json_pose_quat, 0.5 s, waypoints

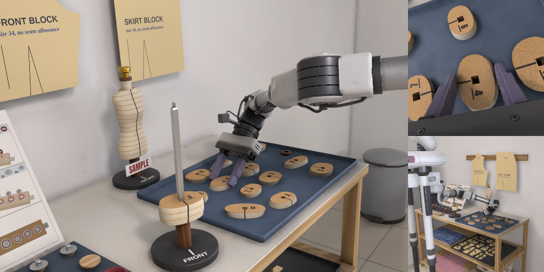R 834 201 782, -10 70 -71, 99 13 -1, 52. Base. Camera 69 839 1213, 76 -58 -30, -62 -78 -5
{"arm": {"position": [0.834, 0.201, 0.782], "rotation": [0.289, -0.610, -0.694, -0.249], "gripper": 0.052}, "base": [0.000, 0.000, 0.000]}

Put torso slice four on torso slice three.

{"arm": {"position": [0.798, 0.249, 0.955], "rotation": [0.263, -0.668, -0.640, -0.274], "gripper": 0.049}}
